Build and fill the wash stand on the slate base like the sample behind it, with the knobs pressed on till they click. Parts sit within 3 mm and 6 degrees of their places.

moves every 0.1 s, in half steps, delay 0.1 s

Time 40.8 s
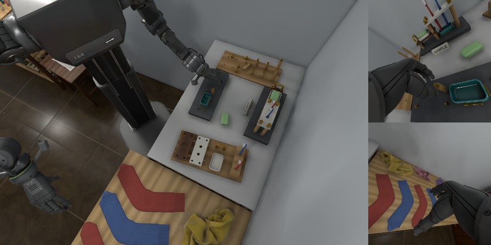C566 R394660268500600500554500416081t513490603i518589604m503590605r489590602l476588586e330566309 L522718399501600501400501503025t512480604i520443606m505442606r491465550l482466545e453671460

L595464557500526500500r500500503l500500501e583452559
L612476566500530502500r500501502l501500501e592438564
L621484571498534502500r500500502l501500501
L623492571498536500500l500500501
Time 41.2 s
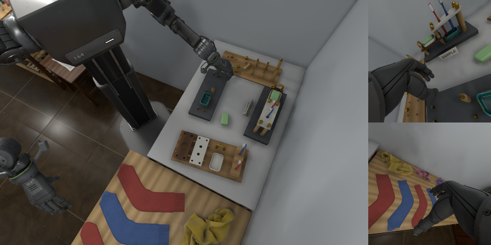C566 R394660268500600500554500416081t513490603i518589604m503590605r489590602l476588586e330566309 L536712406500600502401500516026t512480604i520441606m505441606r492466554l482467547e465665469

L623500571498538500500r500500501l500500501
L621508571498536500500l500500501
L619516569498534500500l500500501
L612528566498530498500l500500501
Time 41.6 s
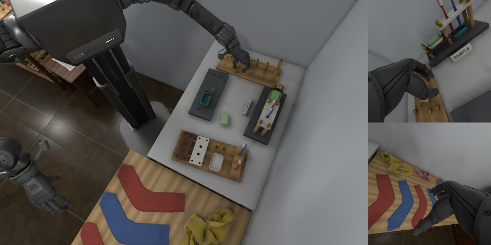C566 R394660268500600500554500416081t513490603i518589604m503590605r489590602l476588586e330566309 L559712419499600501408499540026t512480604i520441606m505441606r492466555l482467548e486648477

L599538559498526498500
L573542547500518498500l501500501
L546540531500512498500
L519532515
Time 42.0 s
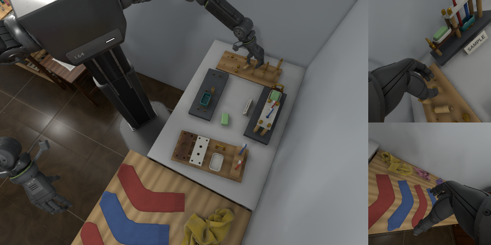C566 R395660268500600500554500416081t513490603i518589604m503590605r489590602l476588586e330566309 L574718427499600500415499552026t512480604i520441606m505441606r492466555l482467549e497642473

L503522506
hold
L496504501
L498502500
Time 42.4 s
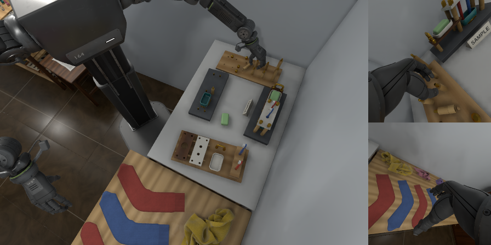C566 R395660268500600500554500416081t513490603i518589604m503590605r489590602l476588586e330566309 L577722429499600500416500554026t512480604i520441606m505441606r492466555l482467550e499643470

hold
hold
hold
hold
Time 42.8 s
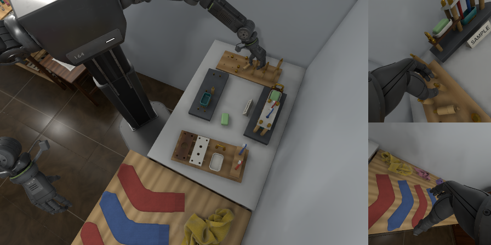C566 R395660268500600500554500416081t513490603i518589604m503590605r489590602l476588586e330566309 L577723429499600500416500554026t512480604i520441606m505441606r492466555l482467550e499643470

hold
L496498501
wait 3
L498506498
L497514496502500498500
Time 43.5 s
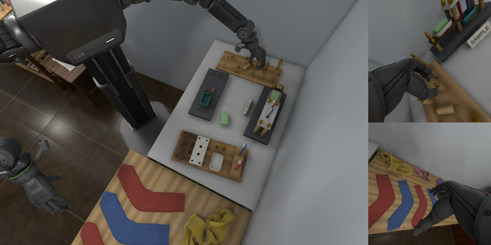C566 R395660268500600500554500416081t513490603i518589604m503590605r489590602l476588586e330566309 L577723429499600500416500554026t512480604i520441606m505441606r492466555l482467550e499643470

L498526498
L498534500
L498536500
L498530500
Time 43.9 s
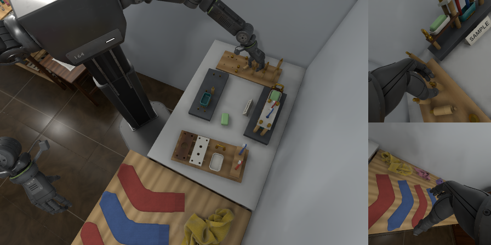C566 R395660268500600500554500416081t513490603i518589604m503590605r489590602l476588586e330566309 L576727429500600501416500554026t512480604i520441606m505441606r492466555l482467550e499646468

L498518500
hold
hold
Lt500497500i500505499m500504499
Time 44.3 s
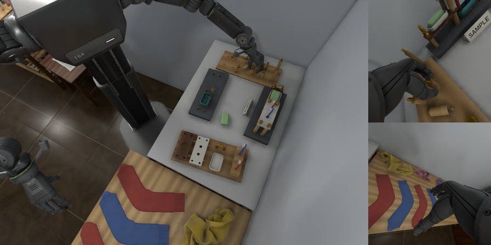C566 R395660268500600500554500416081t513490603i518589604m503590605r489590602l476588586e330566309 L577731429500600501416500554026t512480604i520441606m505441606r492466555l482467550e498648465

Lt500495500i500507499m500506499
Lt500495500i500506500m500506500
Lt500496500i500504500m500505500
Lt500496500i500504500m500505500
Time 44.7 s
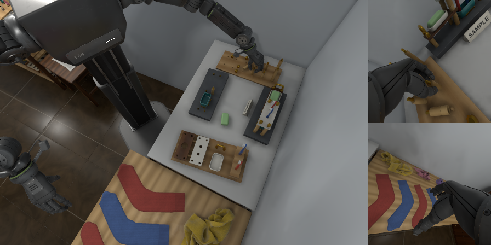C566 R395660268500600500554500416081t513490603i518589604m503590605r489590602l476588586e330566309 L576731429500600501416500554015t513475604i520448605m505447605r492466555l482467550e498649465

Lt500496500i500505500m500505500
Lt500501500i500505500m500500499
Li500505500
Lt500495499i499501500m500503499
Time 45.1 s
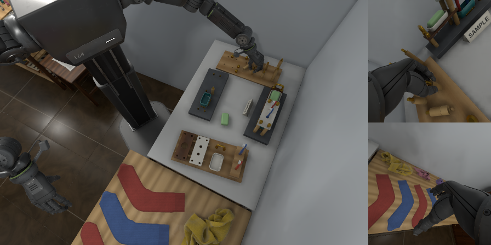C566 R395660268500600500554500416081t513490603i518589604m503590605r489590602l476588586e330566309 L576731429500600501416500554012t513475605i520453606m506449605r492466555l482467550e498648465

Lt501489497i499501499m500506499r500500499l500500499
Lt501487497i499502499r500500497l500500498
Lt501489497i499503498m499506498
Lt500491497l500500498
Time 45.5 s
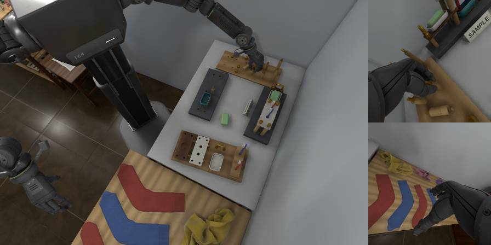C566 R395660268500600500554500416081t513490603i518589604m503590605r489590602l476588586e330566309 L577731429500600501416500554009t513472605i520453605m506449606r492466553l482467548e498649465

Lm499507497r500500498l501500498
Lr500500498
Lt500491498r500500498l500500498
hold
L498496502r500500498l500500498
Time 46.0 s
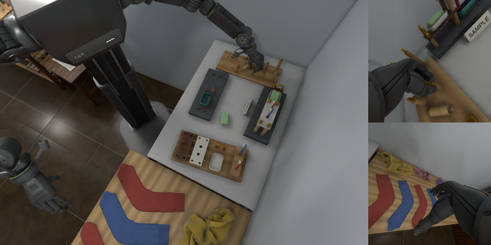C566 R395660268500600500554500416081t513490603i518589604m503590605r489590602l476588586e330566309 L577731429500600501416500554009t513473605i519453605m505450606r492467551l482467545e498649465

L498492502
L498484502
L498474500
L496456501i500502500m500507497r500499499l500499499
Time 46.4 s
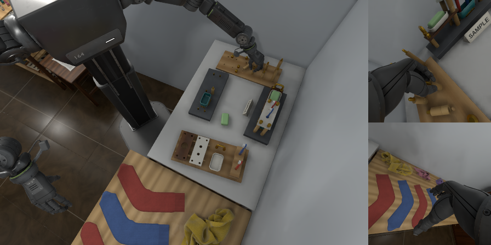C566 R395660268500600500554500416081t513490603i518589604m503590605r489590602l476588586e330566309 L576729429500600501416500554009t513473605i519453605m505450606r492467549l482467544e498647467

L490434500500504500500
L474412492498510500500
L452398482498516500500
L426396470500522500500t499489497i499503499m500508497r500499499l500499500
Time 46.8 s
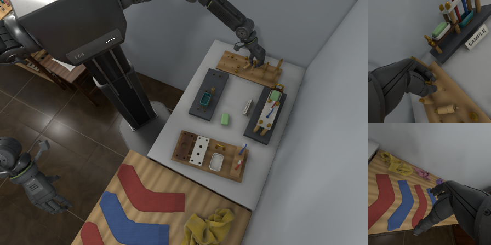C566 R395660268500600500554500416081t513490603i518589604m503590605r489590602l476588586e330566309 L573716428501600500418500558009t513472605i520453605m505450606r492466548l482466543e497639475

L404406459500526500500t499488496m500509496e447464561
L389422454500532502500i499504499e431502546
L378440449498536502500r499499499e416536532
L374458448498540500500t500488496e416546520
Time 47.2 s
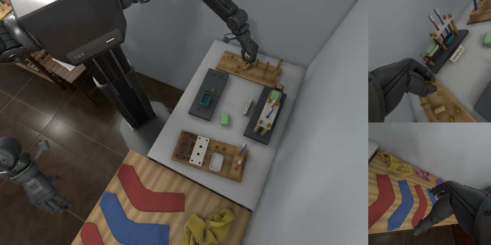C566 R395660268500600500554500416081t513490603i518589604m503590605r489590602l476588586e330566309 L556702420500600501429500571008t512472605i519454605m505450606r492465547l482465543e487637484

L369476447498542500500e419548511
L369492447500544500500e432534507
L367508445500544502500
L371528446498542502500
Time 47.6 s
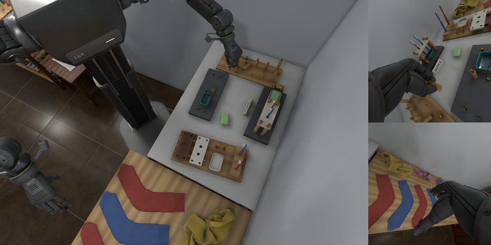C566 R394660268500600500554500416081t513490603i518589604m503590605r489590602l476588586e330566309 L538699413501600501446500584008t512472605i519454605m505450606r491464547l482465543e477642486

L376550448498538502500
L393572455498532502500
L415588465498524500500
L441590477498516502500
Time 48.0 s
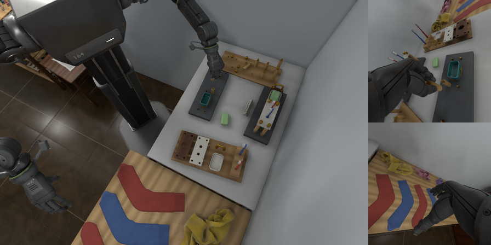C566 R394660268500600500554500416081t513490603i518589604m503590605r489590602l476588586e330566309 L518708404501600501464500593008t512472605i519454605m505450606r491464547l482465543e471645486

L467578487498510500500i500502499m499510495
L485558494500506500500
L494536499500504500500
L498518500t500490497m500509496r500499500
